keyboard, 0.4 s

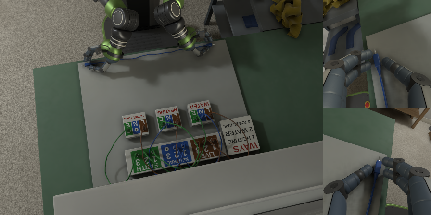R -242 960 462, -79 59 -17, -42 -32 85, 17, tips 0 -17 145, 12 17 147, -12 17 147. L 227 960 557, 79 59 16, -6 33 -94, 16, tips 0 17 145, 12 -16 147, -12 -17 146. Base. Camera 992, 4 96 28, 100 -4 0

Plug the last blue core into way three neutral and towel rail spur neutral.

R> x10 thumb 0 5 1 index 0 -6 0 middle 0 -5 0 L> a1 f1 x9 thumb 0 -5 0 index 0 5 0 middle 0 4 0
